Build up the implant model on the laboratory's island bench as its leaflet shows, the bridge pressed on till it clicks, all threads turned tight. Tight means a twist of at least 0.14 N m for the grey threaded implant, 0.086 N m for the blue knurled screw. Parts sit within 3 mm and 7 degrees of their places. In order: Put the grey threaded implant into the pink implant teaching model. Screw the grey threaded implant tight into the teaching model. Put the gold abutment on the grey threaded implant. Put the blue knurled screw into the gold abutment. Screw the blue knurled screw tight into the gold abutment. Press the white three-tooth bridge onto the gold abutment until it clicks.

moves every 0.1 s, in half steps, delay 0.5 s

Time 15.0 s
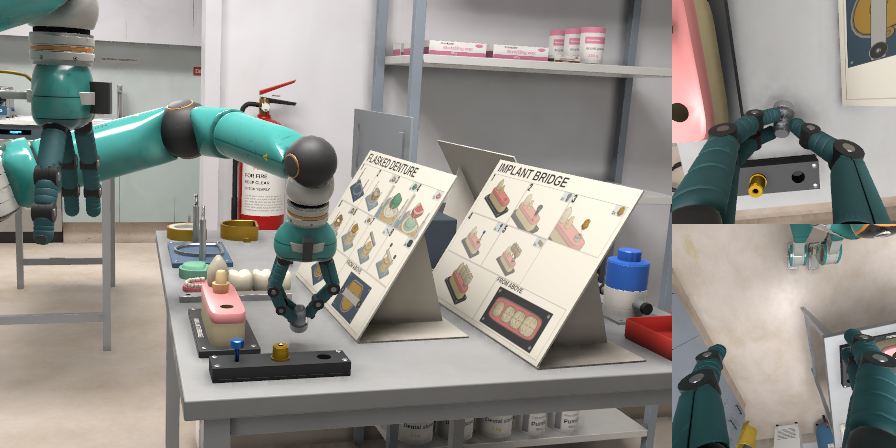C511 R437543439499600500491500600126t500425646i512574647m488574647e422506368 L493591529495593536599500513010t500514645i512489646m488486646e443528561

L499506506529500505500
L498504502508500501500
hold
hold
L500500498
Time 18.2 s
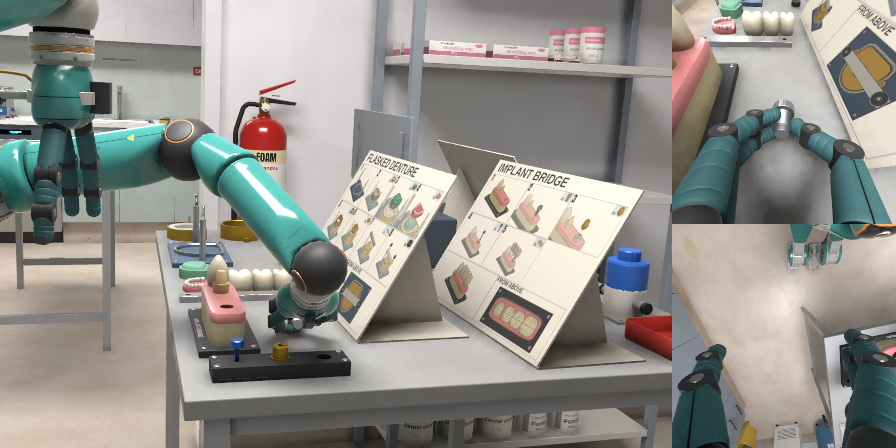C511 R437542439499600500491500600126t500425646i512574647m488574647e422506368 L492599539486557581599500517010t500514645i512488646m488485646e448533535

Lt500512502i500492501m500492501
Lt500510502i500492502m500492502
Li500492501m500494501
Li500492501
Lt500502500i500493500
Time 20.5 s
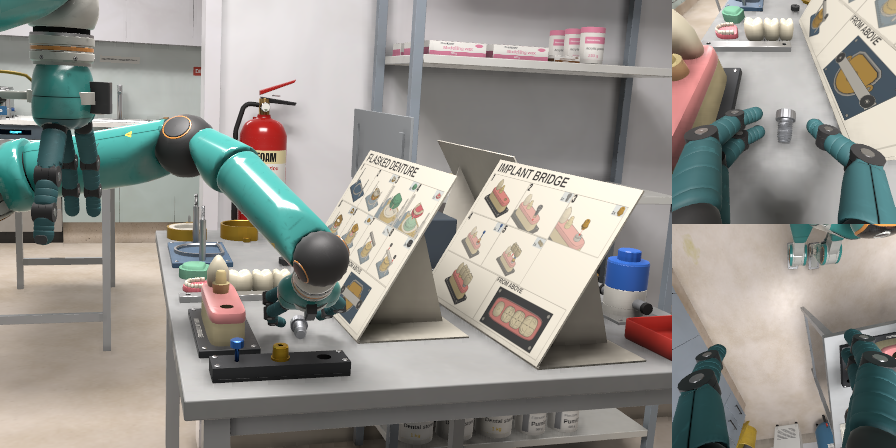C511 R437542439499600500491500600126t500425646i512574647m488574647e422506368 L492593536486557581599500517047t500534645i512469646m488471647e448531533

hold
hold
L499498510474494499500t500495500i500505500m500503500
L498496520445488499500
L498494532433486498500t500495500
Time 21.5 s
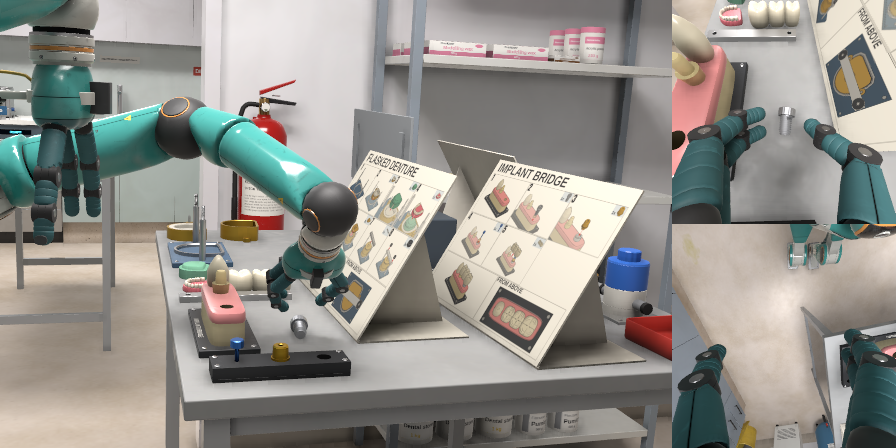C511 R437542439499600500491500600126t500425646i512574647m488574647e422506368 L493588536482579558597505523039t500530645i512473646m488473647e445524546

L496508547434486488500i500499500
L497514543434486488500e437534594
L497520525436486486500
L497522504436484484500
L498522496435484482500
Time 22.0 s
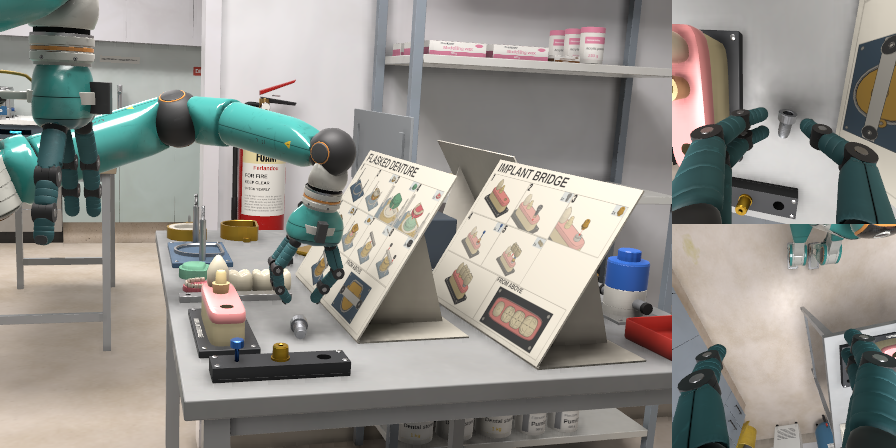C511 R437542439499600500491500600126t500425646i512574647m488574647e422506368 L492589547485599499594515529035t500527645i512474646m488475647e433526579

L500516496441486481500
L500508498462492489500
L500502498
hold
hold
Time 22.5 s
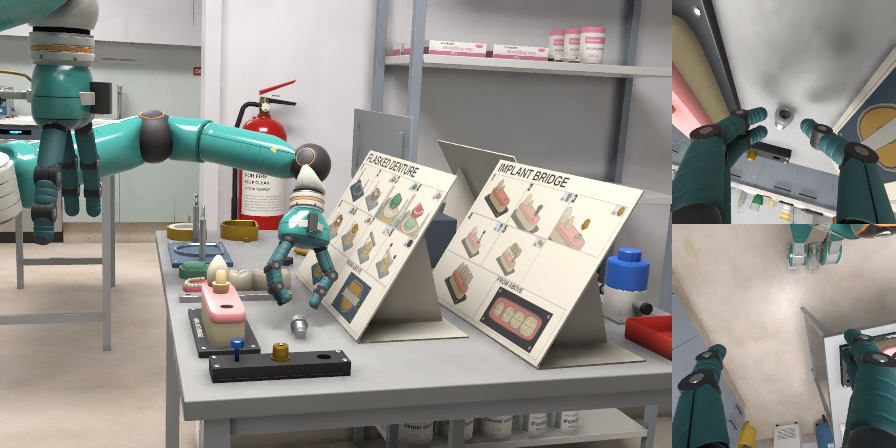C511 R437543438499600500491500600126t500425646i512574647m488574647e422506368 L492593551502582442593520532036t500527645i512474646m488474647e417537600

hold
hold
L500502498
L501506496
L501510494
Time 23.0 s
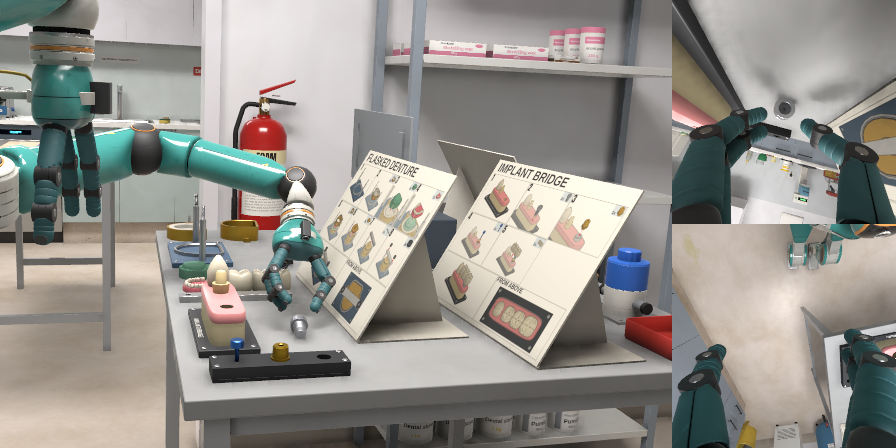C511 R437542438499600500491500600126t500425646i512574647m488574647e422506368 L492593550509571430593520532036t500527645i512474646m488474647e414541604

L501510492
L499508492500502500500
L501508492
L501508492
L501508492
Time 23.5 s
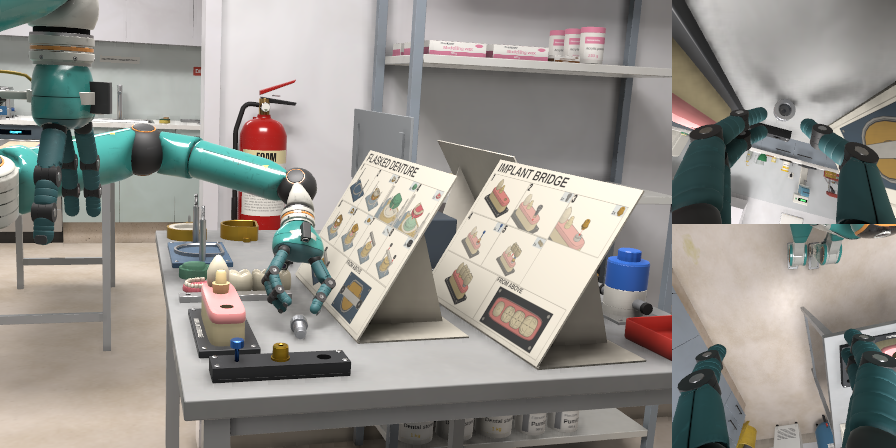C511 R437542439499600500491500600126t500425646i512574647m488574647e422506368 L492595549508571430593520532036t500527645i512474646m488474647e414541604

L501508492
L501508492
L501508492
L501508492
L501508494
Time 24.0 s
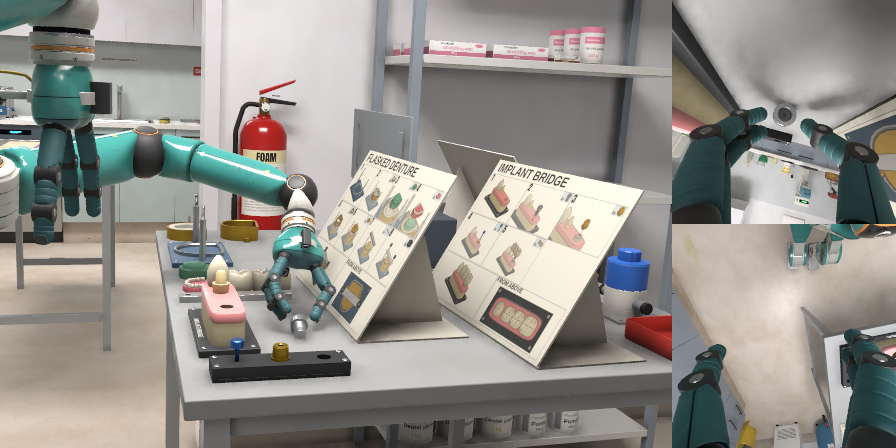C511 R437542439499600500491500600126t500425646i512574647m488574647e422506368 L492597547508571430593520531036t500527645i512474646m488474647e415542603

L500506498
L500504500
L500502502
L500504500
hold
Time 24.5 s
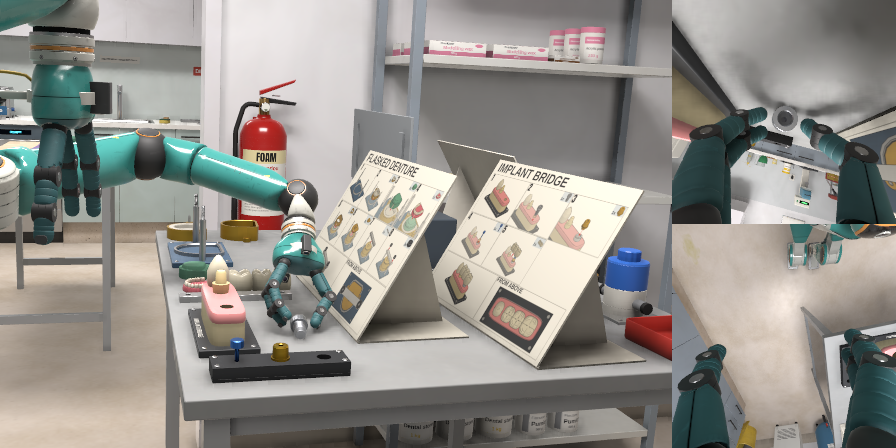C511 R437542439499600500491500600126t500425646i512574647m488574647e422506368 L492599545508571430593520531036t500527645i512474646m488474647e416543603

L500500500
hold
hold
hold
Lt500501501
hold
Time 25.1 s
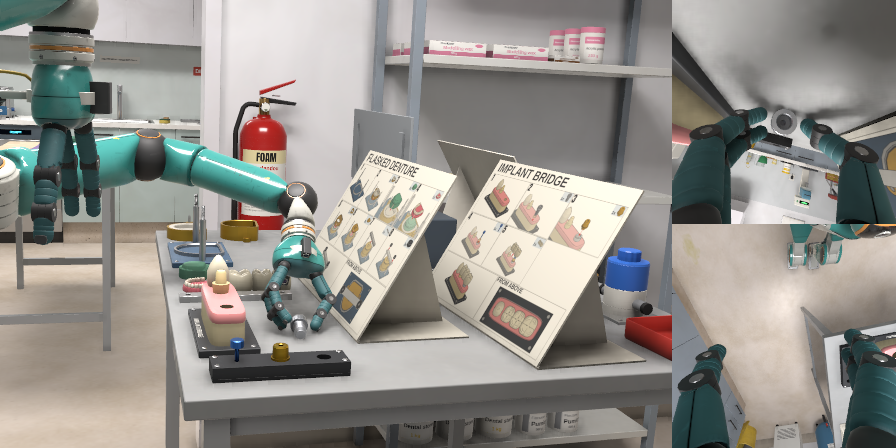C511 R437542439499600500491500600126t500425646i512574647m488574647e422506368 L492600545508571430593520531036t500527646i512474646m488474647e416543603

hold
L500500500t500502500
L500496498500500498500
hold
Lt500500499
Lt500499500
hold
Lt500497500i500503500
Lt500492501i500506501
Lt500491501
Lt500491501i500506501
Lt500489499i500508500
Lt500488498i500508499
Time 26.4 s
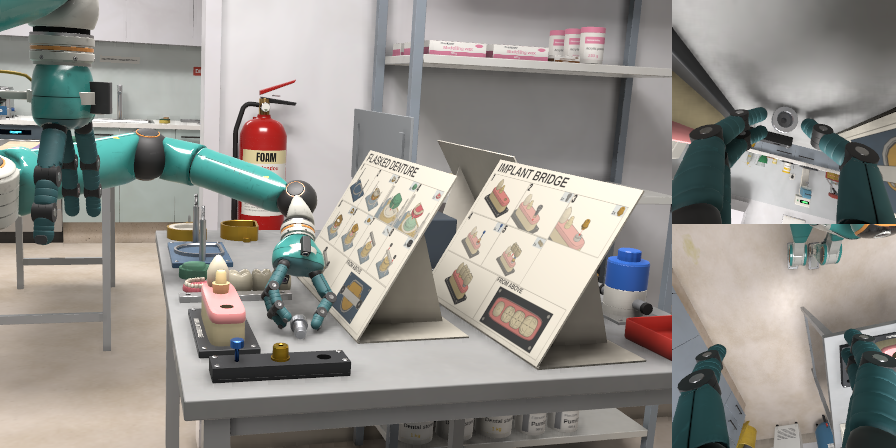C511 R437542439499600500491500600126t500425646i512574647m488574647e422506368 L492599545509571430593519531036t500527645i512474646m488474647e416543603

Lt500487496i500510498
Lt500486495
Lt500485495
Lt500487495
Lt500489496i500515496
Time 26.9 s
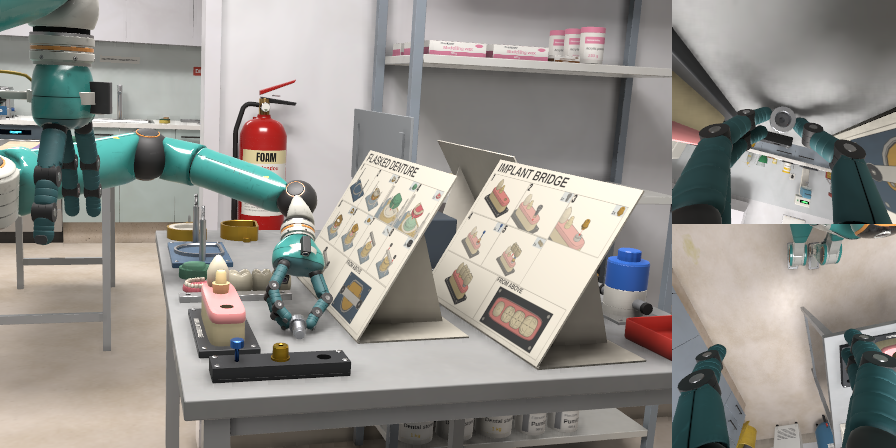C511 R437542439499600500491500600126t500425646i512574647m488574647e422506368 L492599545509571430593519531023t500517647i512478648m488474647e416543603

Lt500491497i500517495
hold
hold
L500496500
L500490500
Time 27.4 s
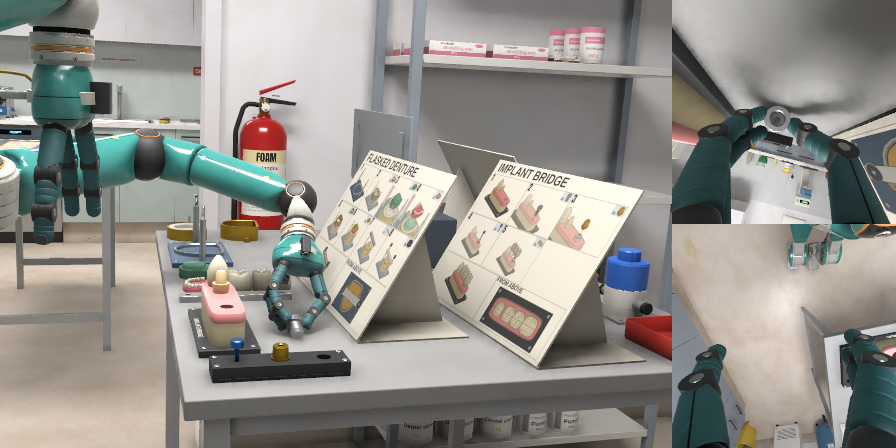C511 R437542439499600500491500600126t500425646i512574647m488574647e422506368 L492599545509571430593519531020t500512646i512474650m488474647e416543603

L501486506508518501500
L502486516520544502500
L503478522528558499500
L501466528530562496500
L500452516529562492500
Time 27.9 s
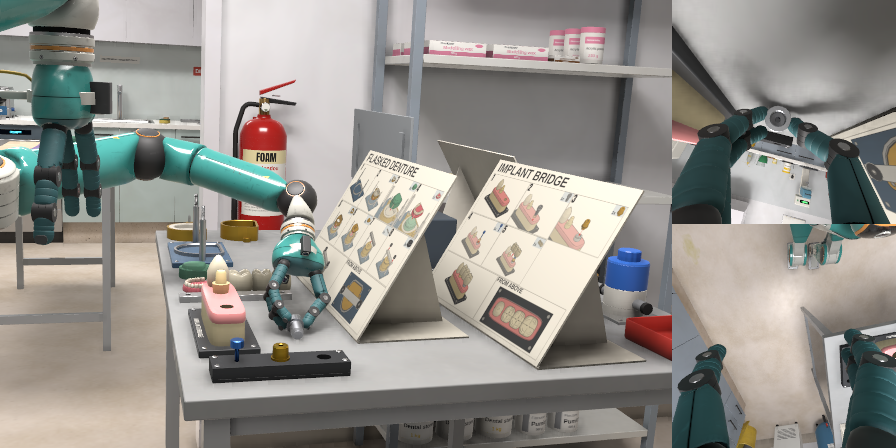C511 R437542439499600500491500600126t500425646i512574647m488574647e422506368 L492598545509571430593519531021t500512646i512475649m488474647e416542603

L501444492527562491500
L504450465527562487500
L505462445524562483500
L506470433522562481500e527464442
L506476431519562477500e522466449
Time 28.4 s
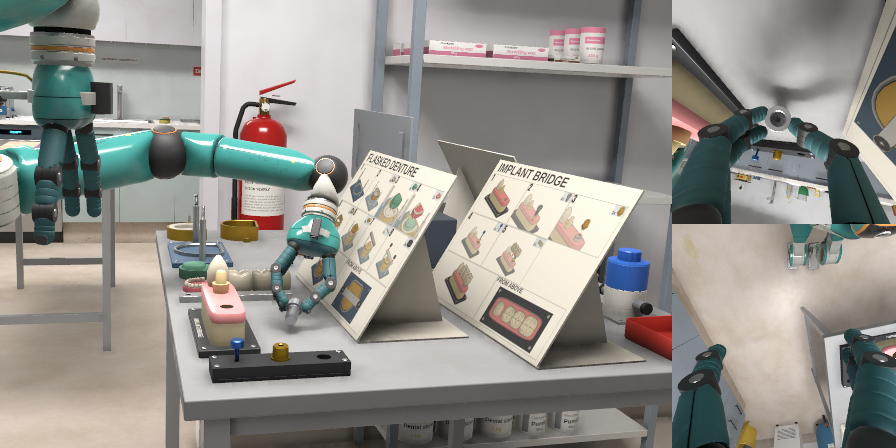C511 R437542439499600500491500600126t500425646i512574647m488574647e422506368 L492591551481585451598514487021t500512646i512475649m488474647e429539591

L504480431517562476500e513468458
L502480431515562474500
L500482432511560472500
L494482434507560473500
L479478442503562471500
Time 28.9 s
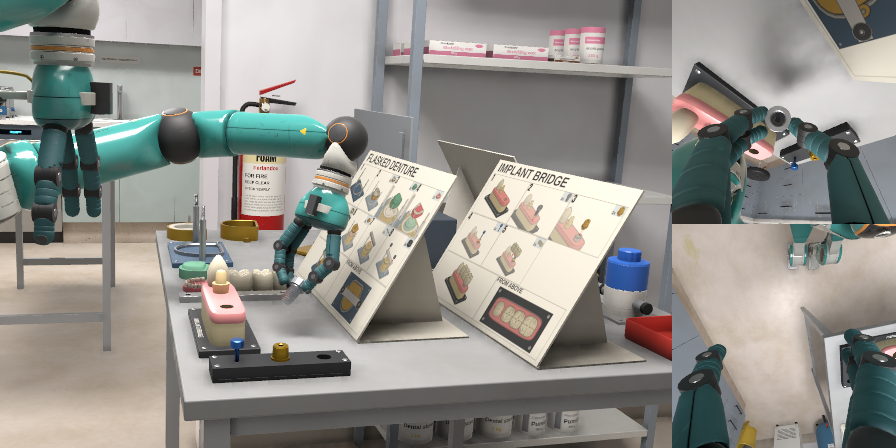C511 R437543438499600500491500600126t500425646i512574647m488574647e422506368 L493581537477596484578508438021t500512646i512475649m488474647e437530576

L462478454501560472500
L449480480497560472500
L440486507493560473500
L437492528489560473500e431500593
L436496536487562475500
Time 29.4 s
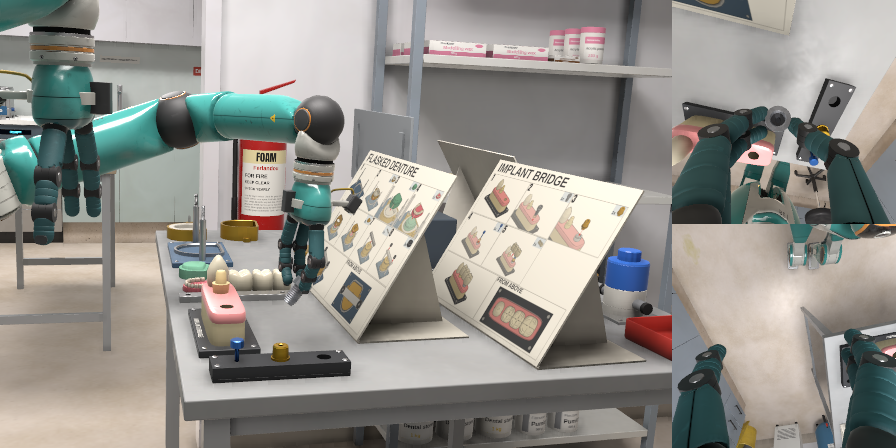C511 R437543438499600500491500600126t500425646i512574647m488574647e422506368 L491576519502600501527500404021t500512646i512475649m488474647e437523571

L438496536485562478500
L440500538481560480500
L447506531480560482500
L457516523478562483500
L475520509474562485500
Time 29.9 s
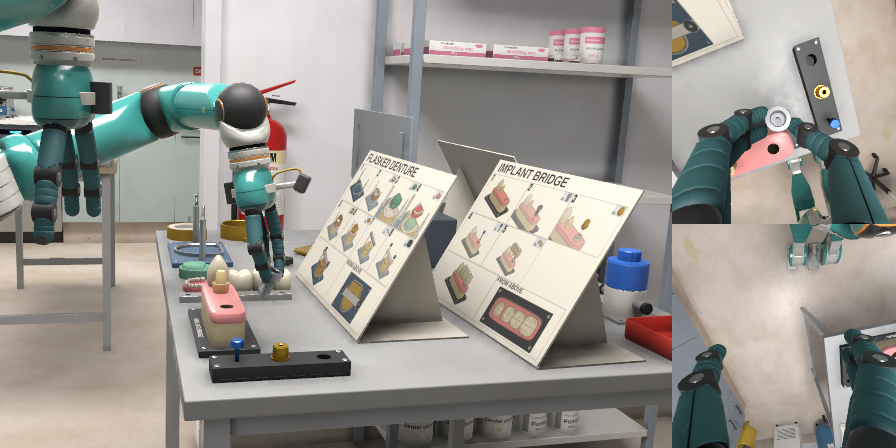C511 R437542439499600500491500600126t500425646i512574647m488574647e422506368 L477573522523597488475493403021t500512646i512475649m488474647e422522591

L494520499472562489500
L503514496481544492500
hold
hold
L498500500500502500500
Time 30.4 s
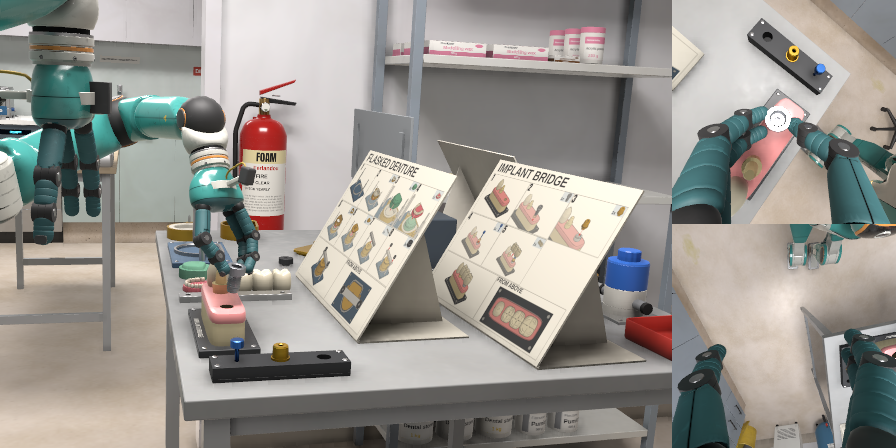C511 R436542439499600500491500600126t500425646i512574647m488574647e422506368 L464576528522585452422485439021t500512646i512475649m488474647e400530609

L500500500
hold
Lm500495500
Lm500487501
hold
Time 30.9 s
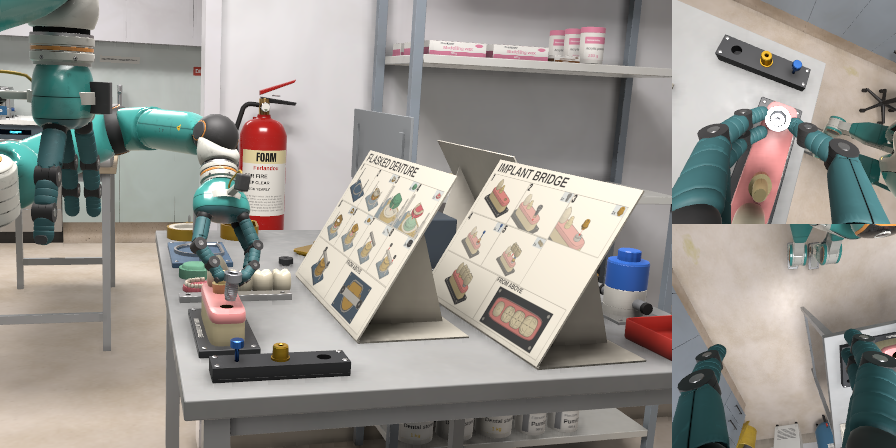C511 R437542438499600500491500600126t500425646i512574647m488574647e422506368 L465577527516581444414484451021t500512646i512475649m488474647e399533610

Lm500487501
Lm500487500
Lm500487499
Lm500488499
Lm500491499
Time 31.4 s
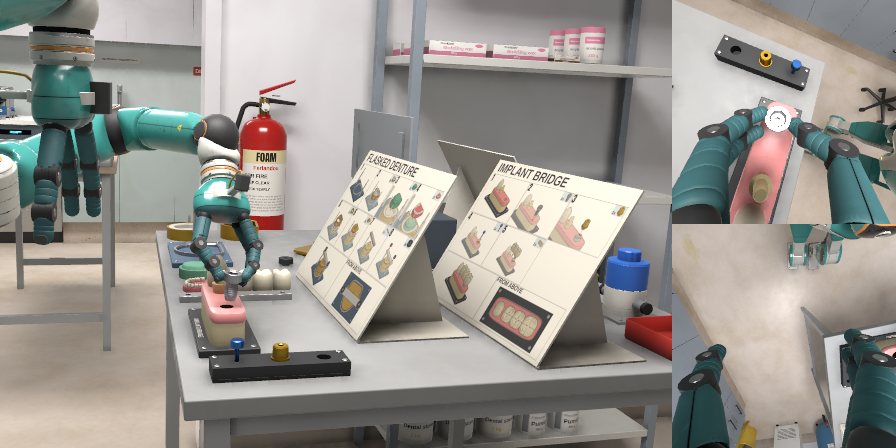C511 R437542439499600500491500600126t500425646i512574647m488574647e422506368 L465577527516581444414484451025t500512646i512475649m488465647e399533610

Lm500494500
hold
hold
hold
L498502500
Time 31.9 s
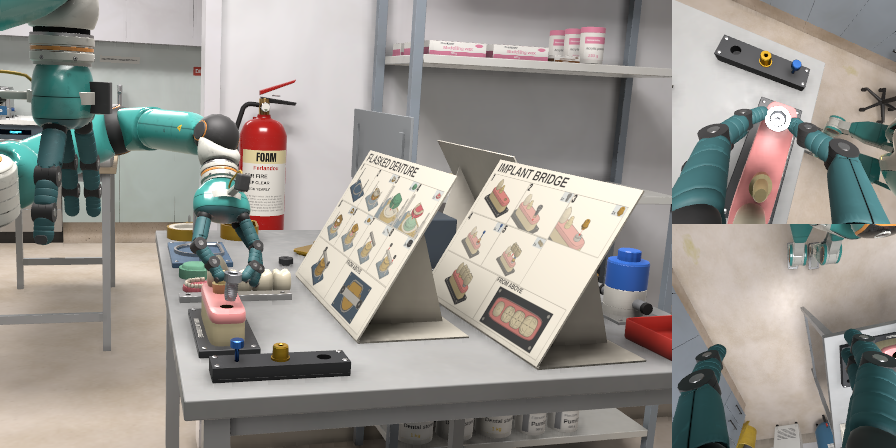C511 R437542439499600500491500600126t500425646i512574647m488574647e422506368 L465577527516581444414484451034t500512646i512475649m488448647e399533610

L496504499499500494500
L492506497501500490500
L490504497501500488500
L492506497501500488500
L494508497
L498510500
L500510502
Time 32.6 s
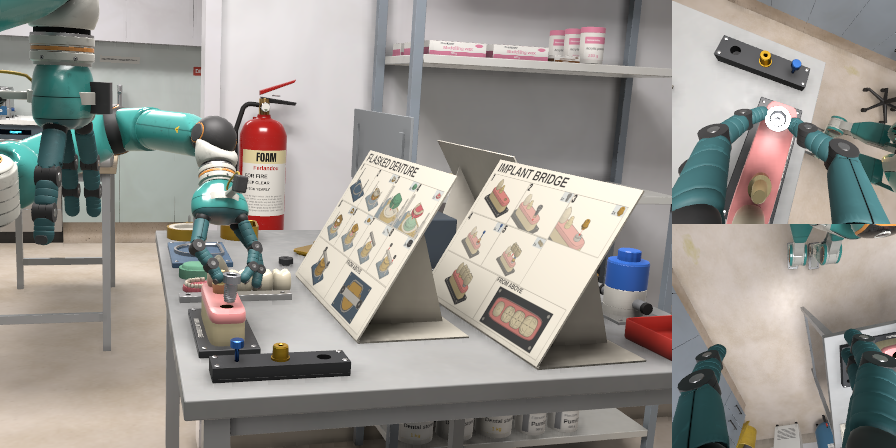C511 R437542439499600500491500600126t500425646i512574647m488574647e422506368 L464578527519581444414487451035t500512646i512475649m488444647e398533610

L500510500
L500510500
L500510500
L500510500
L500510500
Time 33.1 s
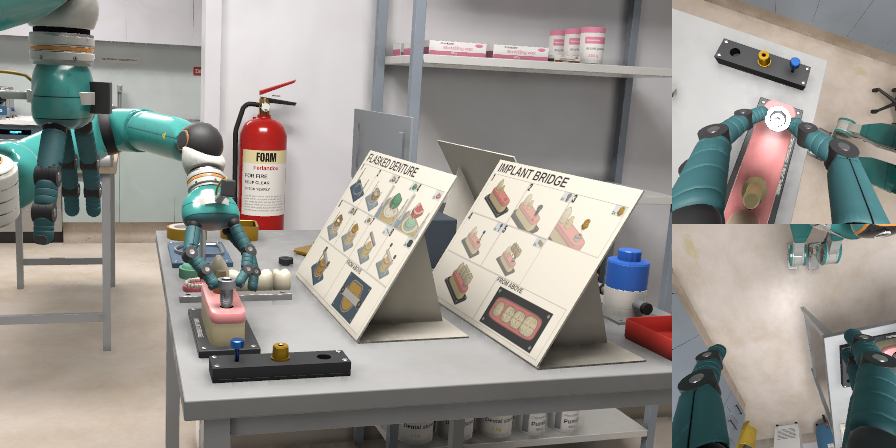C511 R437542439499600500491500600126t500425646i512574647m488574647e422506368 L463580526524580445413492451035t500512646i512475649m488444647e395533611

L500510500
L500510500
hold
hold
Lt500497499i500506499m500497501
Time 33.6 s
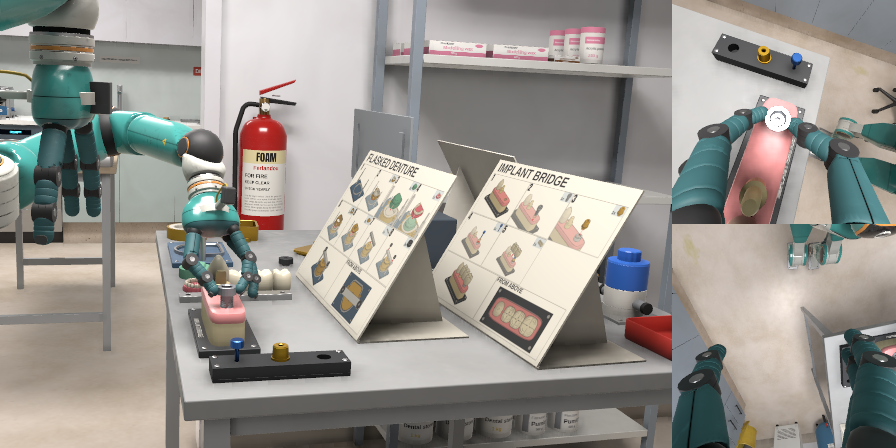C511 R437542439499600500491500600126t500425646i512574647m488574647e422506368 L463583526524580445413492451035t500512646i512475649m488444647e396534611

Lt500507499i500488501
Lt500506498i500487501m500497500
Lt500506498i500487501m500496500
Lt500508499i500491499m500495500
Lt500511501i500495498m500496500
Lt500512501i500495498m500496500
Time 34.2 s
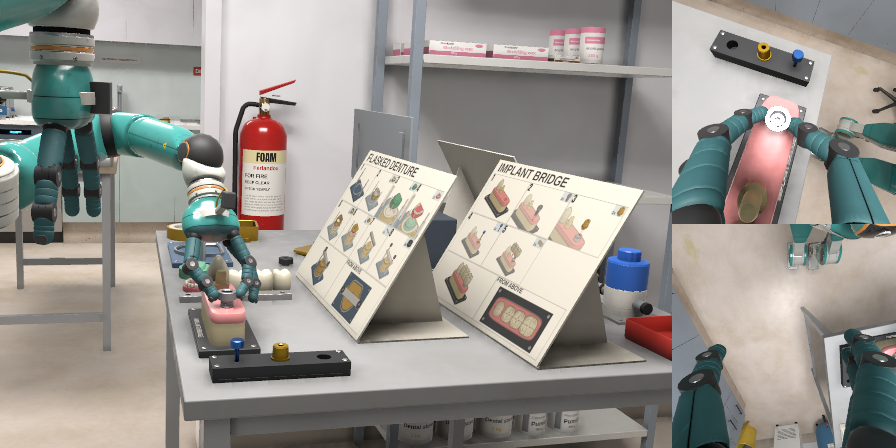C511 R437542439499600500491500600126t500425646i512574647m488574647e422506368 L463584526524580445413492451038t500513646i512473650m488442648e396534611

Lt500511501i500495498m500496500
Li500496498m500496500
Lm500496499
Li500499499m500496499
Lm500496499
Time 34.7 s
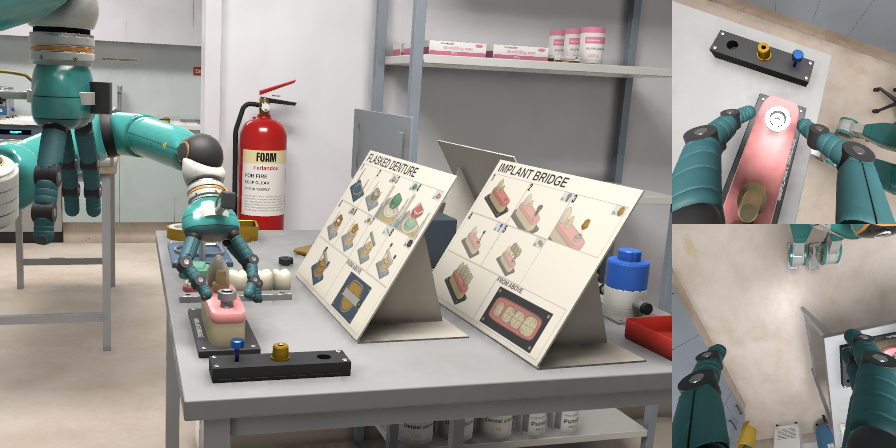C511 R437542439499600500491500600126t500425646i512574647m488574647e422506368 L463584526524580445413492451062t500527645i512459649m488437648e396534611

hold
L498494502m500497500
L497486504m500497500
L497472508m500497500
L496464513m500497499
L496460515
L496462513
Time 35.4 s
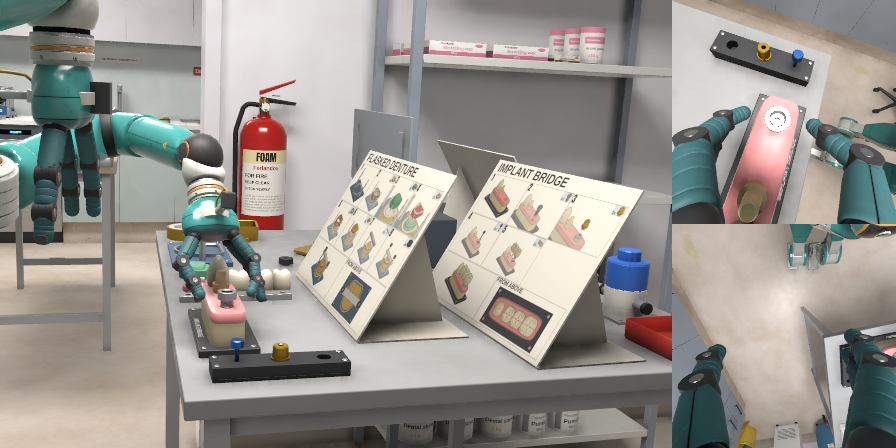C511 R437542439499600500491500600126t500425646i512574647m488574647e422506368 L463584526524580445413492451074t500534646i512456647m488429647e396534611

L495470509
L497480506
hold
hold
L500500500
